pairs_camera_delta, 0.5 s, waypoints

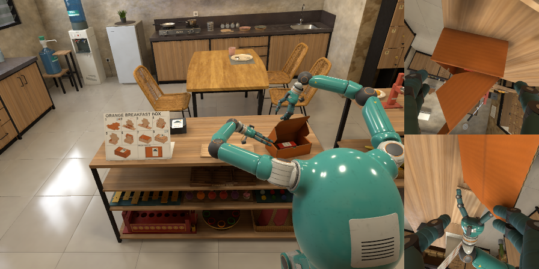R 453 -121 1512, -38 75 54, 24 65 -73, 63, tips 0 -41 146, 12 40 147, -12 40 147. L 380 25 1591, 88 35 31, -19 -33 92, 126, tips 0 74 145, 12 -73 147, -12 -72 146. Base. Camera 1813, -6 -84 -54

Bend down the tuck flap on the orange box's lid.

R: position x=+0 y=+0 z=+0 rotation rx=+0.1 ry=+0.0 rz=+0.1 grip=+1 thumb thumb_x=+0 thumb_y=+0 thumb_z=+0 index index_x=+0 index_y=+1 index_z=+0 middle middle_x=+0 middle_y=+0 middle_z=+0 | L: position x=+20 y=+4 z=+8 rotation rx=+0.2 ry=-0.1 rz=-0.2 grip=-1 thumb thumb_x=+0 thumb_y=-3 thumb_z=+0 index index_x=+0 index_y=+2 index_z=-1 middle middle_x=+0 middle_y=+2 middle_z=+0 | base forward=+0 left=+0 turn_left=+0.0
